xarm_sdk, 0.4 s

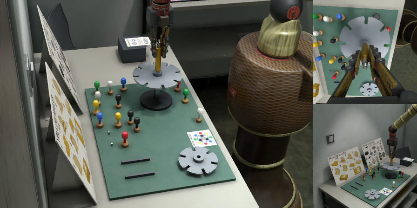R 535 -24 245, 0 1 -100, -100 -3 0, 20. Base. Camera 1055 1434 1146, -27 -76 -60, -95 31 4
arm.set_servo_cartesian([534.6, -23.5, 245.2, 179.9, 0.4, -88.3])
arm.set_gripper_position(132)
base.move(0.0, 0.0, 0.0)

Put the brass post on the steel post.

arm.set_servo_cartesian([534.4, -24.3, 244.7, 179.8, 0.0, -117.8])
arm.set_gripper_position(92)
base.move(0.1, 0.0, 0.0)
